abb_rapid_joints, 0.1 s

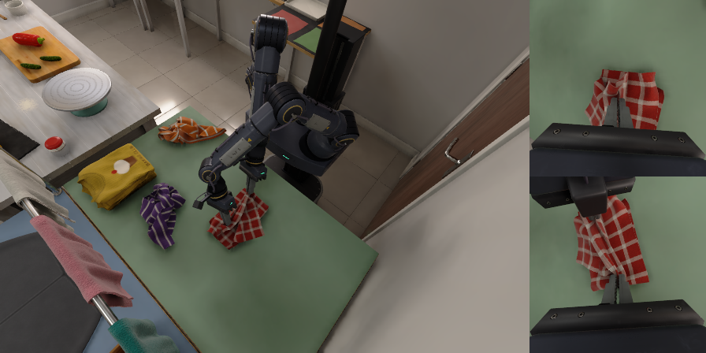R joints -59 48 -26 117 -8 3 59, 419 66 870, 41 25 -88, -15 -93 -33, 4. L joints -37 63 -23 76 -33 57 46, 569 89 859, 19 45 -87, 7 -89 -45, 2. Torso joints 497. Base. Camera 773 366 1747, -43 -29 -86, -65 75 7
T_ROB_R: MoveAbsJ [-59.0,48.2,-26.1,116.9,-7.5,2.6,59.4], vmax, fine, tool0;
T_ROB_R: g_MoveTo 4.1;
T_ROB_L: MoveAbsJ [-36.8,63.5,-22.6,76.2,-33.2,56.8,45.8], vmax, fine, tool0;
T_ROB_L: g_MoveTo 2.1;
Set_torso [496.8];
Set_base [0.0,0.0,0.0];

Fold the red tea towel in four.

T_ROB_R: MoveAbsJ [-55.1,50.1,-24.4,118.7,-7.1,-2.1,59.3], vmax, fine, tool0;
T_ROB_R: g_MoveTo 1.8;
T_ROB_L: MoveAbsJ [-37.9,67.1,-23.5,74.9,-34.0,56.2,48.5], vmax, fine, tool0;
T_ROB_L: g_MoveTo 1.2;
Set_base [-0.1,-0.1,0.0];
